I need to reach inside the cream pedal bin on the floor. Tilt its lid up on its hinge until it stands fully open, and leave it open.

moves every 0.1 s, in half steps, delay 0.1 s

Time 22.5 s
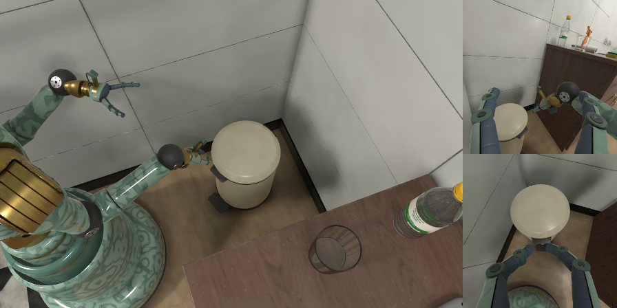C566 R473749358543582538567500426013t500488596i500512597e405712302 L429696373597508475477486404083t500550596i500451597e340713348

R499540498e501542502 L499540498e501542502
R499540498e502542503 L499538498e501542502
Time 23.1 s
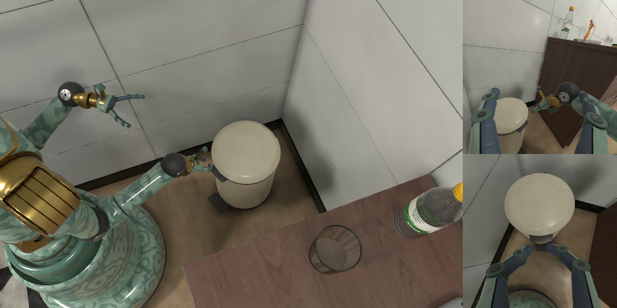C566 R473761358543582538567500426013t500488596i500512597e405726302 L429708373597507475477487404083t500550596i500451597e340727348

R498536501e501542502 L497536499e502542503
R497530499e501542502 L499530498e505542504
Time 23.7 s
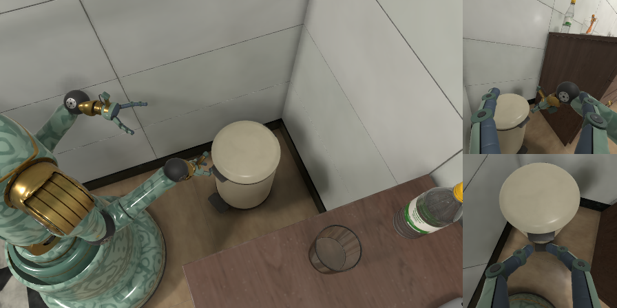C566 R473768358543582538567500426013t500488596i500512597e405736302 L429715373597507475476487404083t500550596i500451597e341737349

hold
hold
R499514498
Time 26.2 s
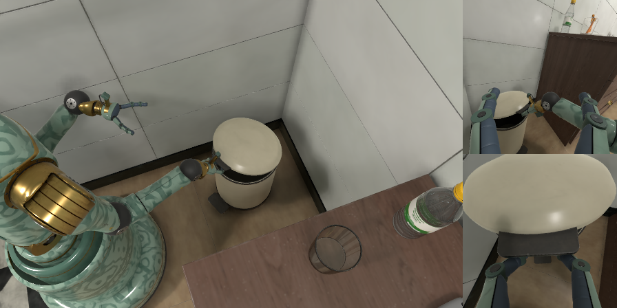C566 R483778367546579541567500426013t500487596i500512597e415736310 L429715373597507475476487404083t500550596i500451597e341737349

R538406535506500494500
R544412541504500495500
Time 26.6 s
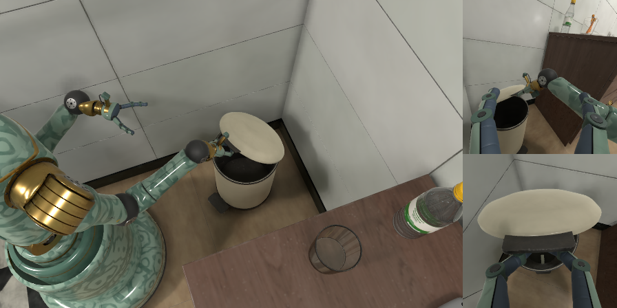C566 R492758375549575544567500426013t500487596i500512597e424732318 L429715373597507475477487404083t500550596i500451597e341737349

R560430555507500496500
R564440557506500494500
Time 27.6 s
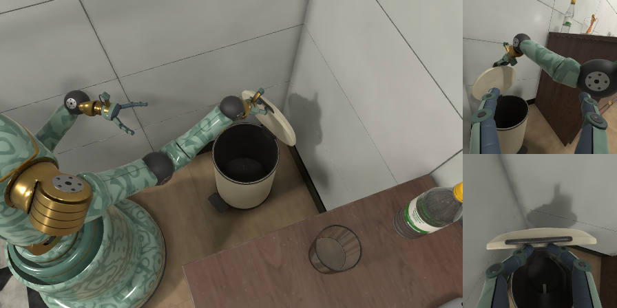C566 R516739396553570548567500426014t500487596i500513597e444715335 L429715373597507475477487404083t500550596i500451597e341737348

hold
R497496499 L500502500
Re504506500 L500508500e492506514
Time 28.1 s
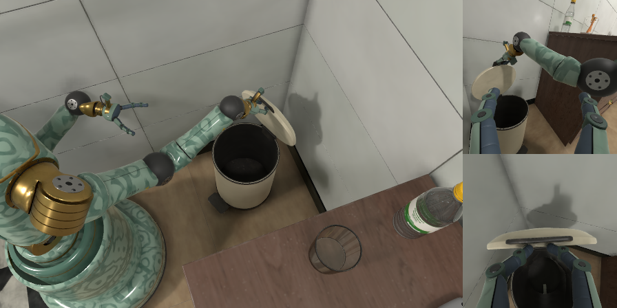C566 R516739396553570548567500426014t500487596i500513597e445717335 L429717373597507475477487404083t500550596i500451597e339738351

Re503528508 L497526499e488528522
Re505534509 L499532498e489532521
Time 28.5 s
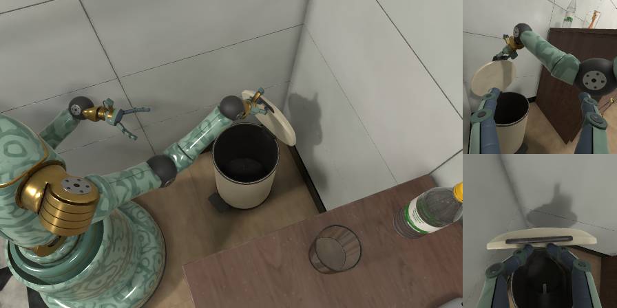C566 R516739396553570548567500426014t500487596i500513597e445724337 L429725373597507475476487404083t500550596i500451597e336745355

Re507536512 L498538501e491536520
Re509534511 L500536500e493536519
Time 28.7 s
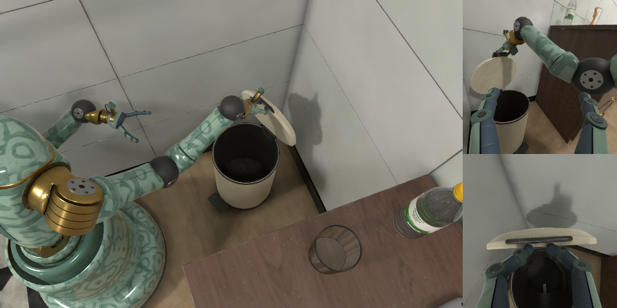C566 R516738396553570548567500426014t500487596i500513597e446729338 L429729373597507475477487404083t500550596i500451597e335749357

R499498498e509530511 L499532498e493532519
Re506526510 L499526498e494528518
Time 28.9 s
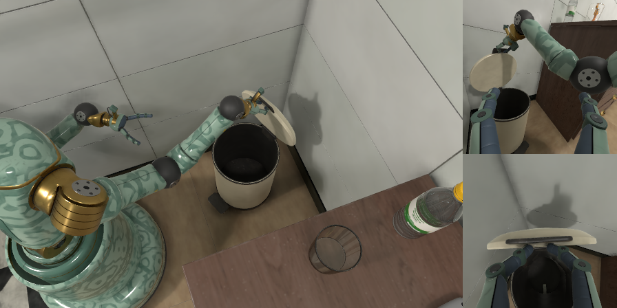C566 R516739396553570548567500426014t500487596i500513597e447732339 L429734373597507475477487404083t500550596i500451597e334753359

R499498498e505520509 L497520499e493522516
Re506514506 L499514498e493514516
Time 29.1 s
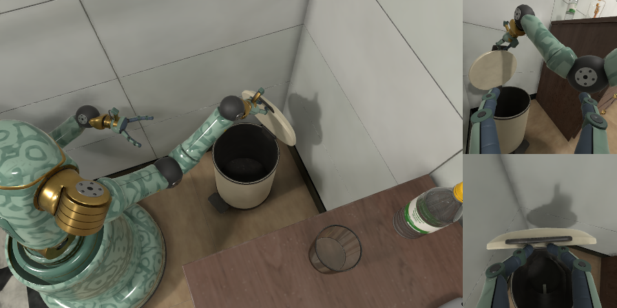C566 R516739396553570548567500426014t500487596i500513597e448735340 L429736373597507475477487404083t500550596i500451597e333755360

L499508498e493506516
Le496500512
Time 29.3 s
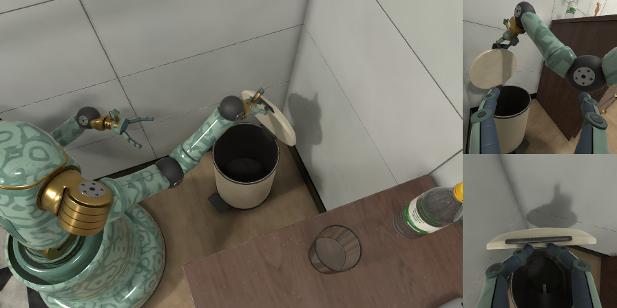C566 R516738396553570548567500426014t500487596i500513597e448736340 L429737373597507475476487404083t500550596i500451597e333756362

hold
hold
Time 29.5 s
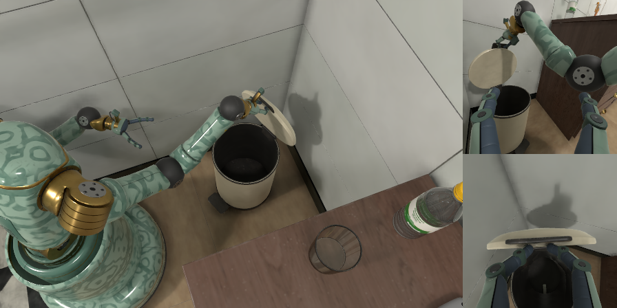C566 R516738396553570548567500426014t500487596i500513597e448736340 L429737373597507475477487404083t500550596i500451597e332756363

hold
R507498507502500499500
R517494516
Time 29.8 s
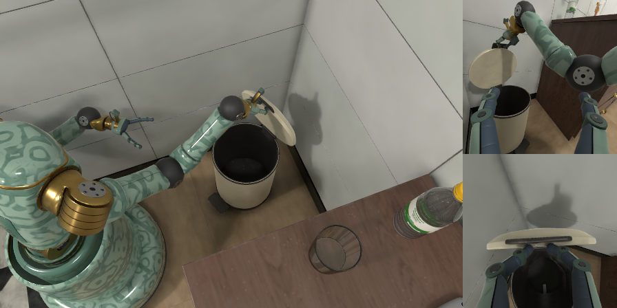C566 R516738396553570548567500426014t500487596i500513597e449735341 L429737373597507475477487404083t500550596i500451597e332756363

R527492525501500497500
R537490533502500496500
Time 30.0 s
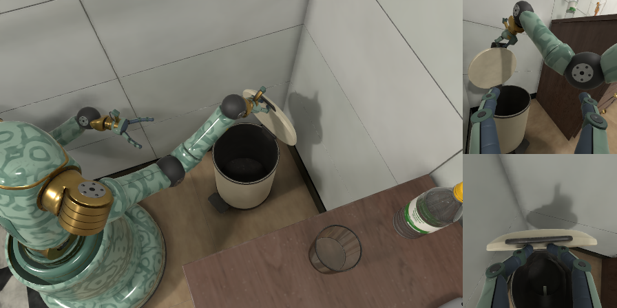C566 R518738399553570548567500426014t500487596i500513597e451732342 L429737373597507475477487404083t500550596i500451597e332756362

R537492533
R532494529503500498500
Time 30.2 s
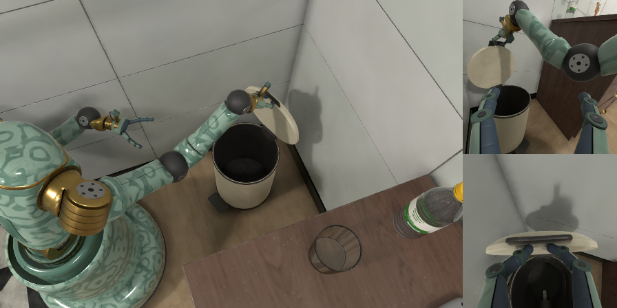C566 R523737403554568549567500426014t500487596i500512597e454727344 L429737373597507475477487404083t500550596i500451597e332756362

R527496525
R520498518
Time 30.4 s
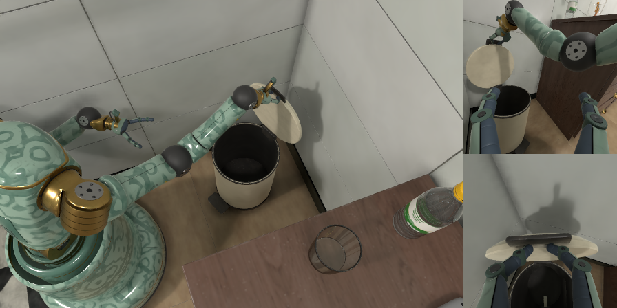C566 R526737406555568549567501426014t500487596i500512597e456722346 L429737373597507475477487404083t500550596i500451597e332756362

R512498512
R507498507501500497500
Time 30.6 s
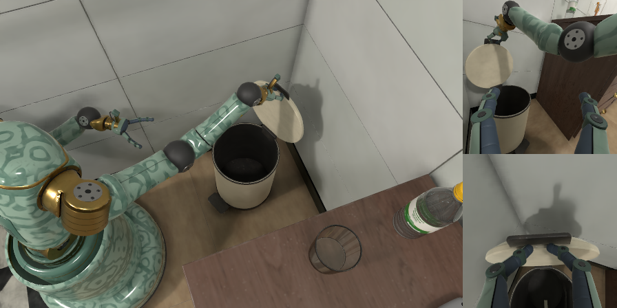C566 R529737408555568549567501426014t500487596i500512597e458719347 L429737373597507475477487404083t500550596i500451597e332756362

hold
hold
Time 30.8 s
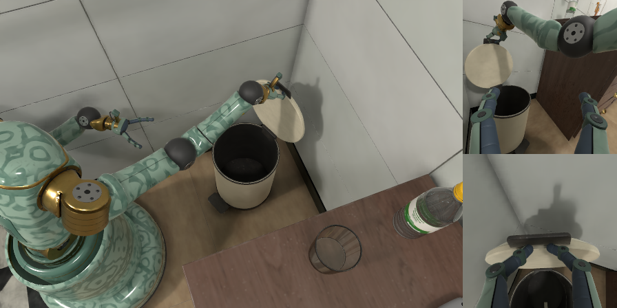C566 R530737409555567550567500426014t500487596i500512597e458718347 L429737373597507475477487404083t500550596i500451597e332756362

hold
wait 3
R494496499
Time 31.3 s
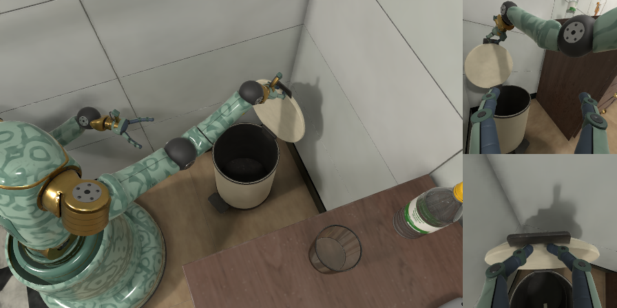C566 R529737409555567550567500426014t500487596i500512597e458718347 L429737373597507475477487404083t500550596i500451597e332756362

hold
hold
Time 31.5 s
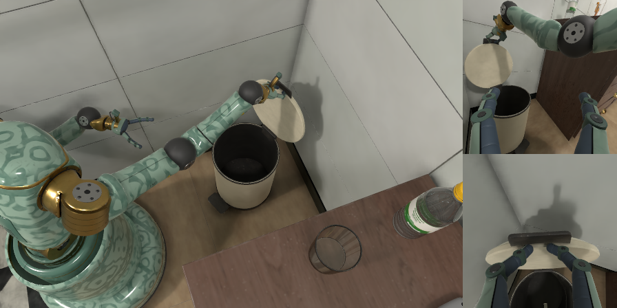C566 R529737409555567550567500426014t500487596i500512597e458718347 L429737373597507475476487404083t500550596i500451597e332756362

R499498498
R497498495t500494500i500505500
R486498485t500482500i500517500
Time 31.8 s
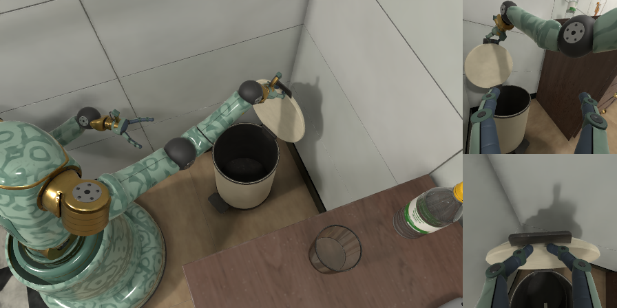C566 R529737408556567550567500426016t500486596i500513597e458719347 L429737373597507475476487404083t500550596i500451597e332756362

R470498474t500472500i500528500
R452496457t500472500i500532499
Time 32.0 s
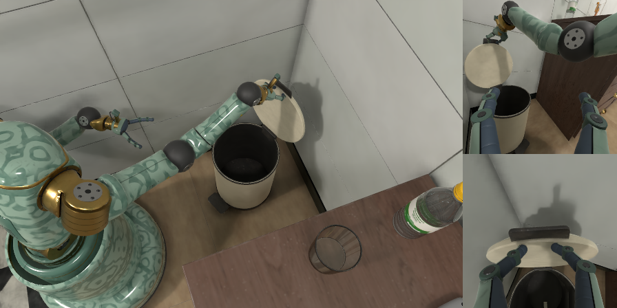C566 R526737406556567550567500426044t500471597i500526598e455724345 L429737373597507475476487404083t500550596i500451597e332756362

R435494441
R428490434
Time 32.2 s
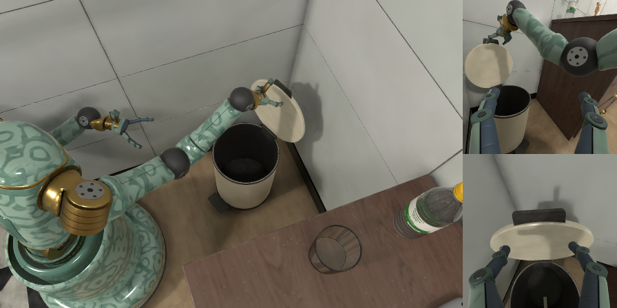C566 R519736400555567550567500426079t500455597i500545597e450732342 L429737373597507475476487404083t500550596i500451597e332756362

R430488435t500495499
R445488449
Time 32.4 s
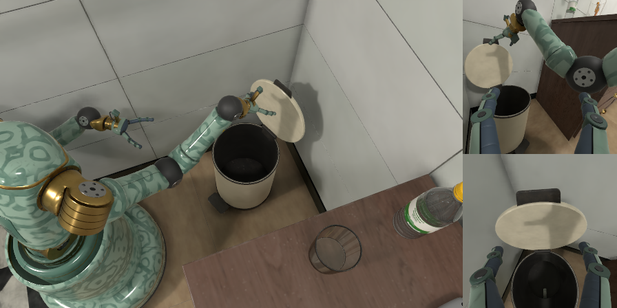C566 R512735393555567550567500426083t500452597i500549597e445739339 L429737373597507475476487404083t500550596i500451597e332756362

R465490465t500498500
R482494483
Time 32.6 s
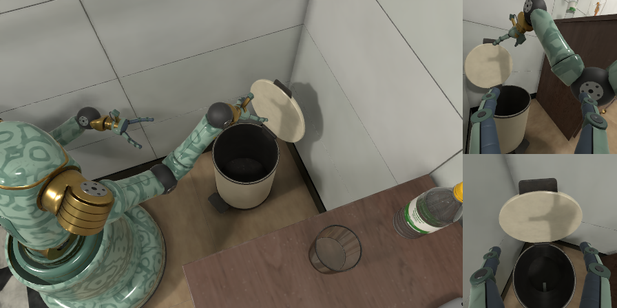C566 R507734389555567550567500426083t500450596i500549596e442742337 L429737373597507475476487404083t500550596i500451597e332756362

hold
hold
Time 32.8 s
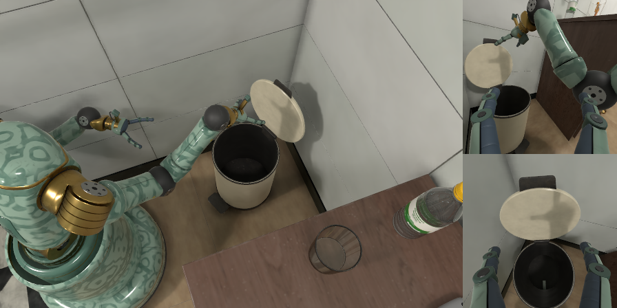C566 R507734389555567550567500426083t500450597i500549596e442742337 L429737373597507475476487404083t500550596i500451597e332756362

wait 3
R502496499
hold
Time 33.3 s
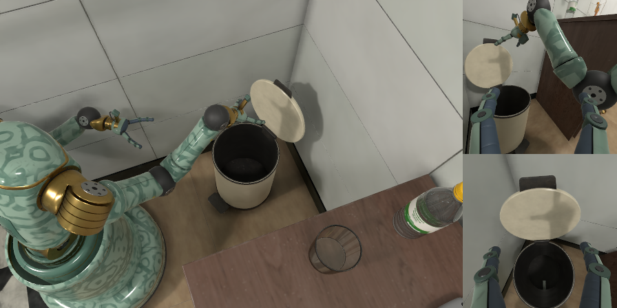C566 R507734389555567550567500426083t500450597i500549596e442742337 L429737373597507475476487404083t500550596i500451597e332756362

R500498500
hold
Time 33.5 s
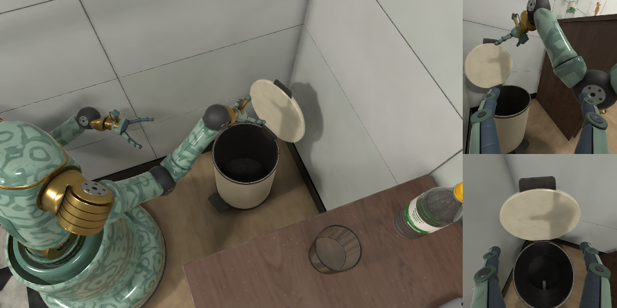C566 R507734389555567550567500426083t500450597i500549596e442742337 L429737373597507475477487404083t500550596i500451597e332756362

hold
hold
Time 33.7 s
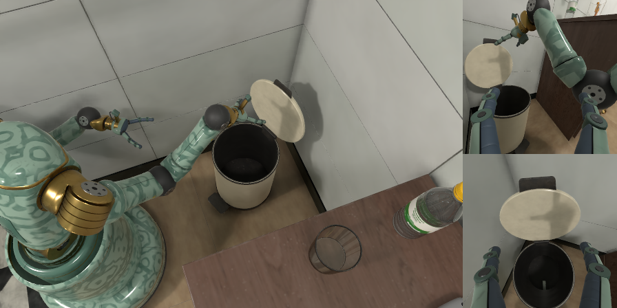C566 R507734389555567550567500426083t500450597i500549596e442742337 L429737373597507475477487404083t500550596i500451597e332756362

hold
hold
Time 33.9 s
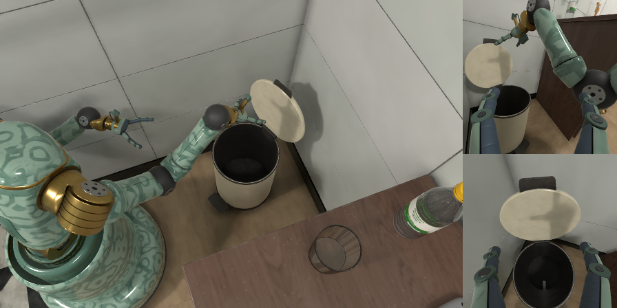C566 R507734389555567550567500426083t500450597i500549596e442742337 L429737373597507475477487404083t500550596i500451597e332756362

hold
hold
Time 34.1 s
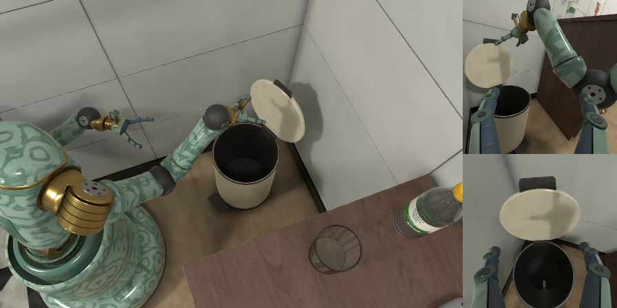C566 R507734389555567550567500426083t500450597i500549596e442742337 L429737373597507475476487404083t500550596i500451597e332756362

done
